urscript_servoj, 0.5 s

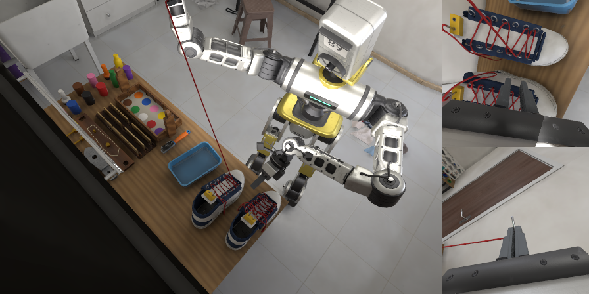R joints 113 61 -24 72 104 -83 -80, 383 -388 1507, 77 63 9, 12 -29 95, 3. L joints 96 11 -106 116 49 -71 12, 411 -67 912, 56 -26 -79, -78 17 -61, 18. Torso joints 374. Base. Camera 824 -43 1859, -45 -20 -87, -49 87 5
servoj([1.9801, 1.0597, -0.4255, 1.2534, 1.8126, -1.4429, -1.3968]) # right
rq_move(248) # right
servoj([1.6805, 0.1941, -1.8465, 2.0296, 0.8582, -1.2390, 0.2067]) # left
rq_move(213) # left
set_torso([0.374])
set_base([0.000, 0.000, 0.0000])

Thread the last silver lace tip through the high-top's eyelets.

servoj([1.7010, 1.2276, -0.3408, 1.4724, 1.9450, -1.3359, -1.3303]) # right
rq_move(255) # right
servoj([1.6831, 0.1955, -1.8444, 2.0321, 0.8609, -1.2401, 0.2063]) # left
set_torso([0.373])
set_base([0.000, 0.000, -0.0004])
